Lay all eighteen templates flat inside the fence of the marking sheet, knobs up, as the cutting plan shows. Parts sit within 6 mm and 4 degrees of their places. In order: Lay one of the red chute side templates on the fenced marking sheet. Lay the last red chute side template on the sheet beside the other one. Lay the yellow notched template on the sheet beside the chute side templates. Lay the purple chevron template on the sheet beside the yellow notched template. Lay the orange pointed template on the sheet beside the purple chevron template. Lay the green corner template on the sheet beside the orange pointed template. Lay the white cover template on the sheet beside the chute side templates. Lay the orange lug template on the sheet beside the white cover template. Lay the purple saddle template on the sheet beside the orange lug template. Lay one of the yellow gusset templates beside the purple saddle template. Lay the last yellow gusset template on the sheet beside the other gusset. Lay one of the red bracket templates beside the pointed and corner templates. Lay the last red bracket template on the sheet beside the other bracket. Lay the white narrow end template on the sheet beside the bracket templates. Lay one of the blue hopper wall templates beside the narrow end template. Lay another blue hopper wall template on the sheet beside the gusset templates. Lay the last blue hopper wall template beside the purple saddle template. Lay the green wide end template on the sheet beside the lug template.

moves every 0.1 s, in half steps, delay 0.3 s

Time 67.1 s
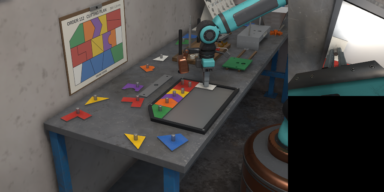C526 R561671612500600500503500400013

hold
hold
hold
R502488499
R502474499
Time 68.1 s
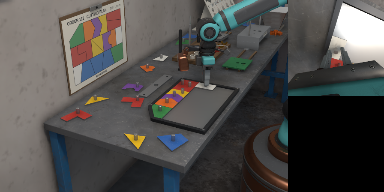C526 R561668613500600500503500400030

R402484601500452500500
R398492606500448500500
R398496609500448500500
R398498609501446502500
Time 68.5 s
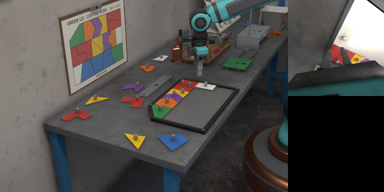C526 R551660622500600500519500402030

R398498609501448502500
R397498608503448501500
R397498608503448501500
R403502603501450502500
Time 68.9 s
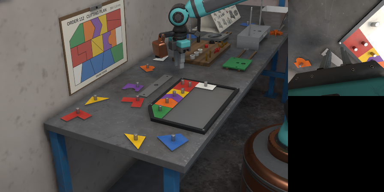C526 R532660641500600499549499413030

R412504595500454500500
R425506578500464500500
R439508564501474502500
R457510547501486502500
